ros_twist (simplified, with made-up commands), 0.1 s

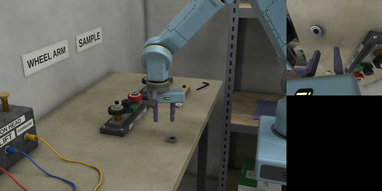R 472 241 910, 1 0 -100, 94 35 1, 38. Camera 190 1119 1337, 33 -87 -36, -94 -34 -3

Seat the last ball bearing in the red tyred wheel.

twist: {linear: {x: -0.093, y: 0.087, z: -0.063}, angular: {x: 0.04, y: 0.02, z: 0.00}}
gripper: {position: 0.038}
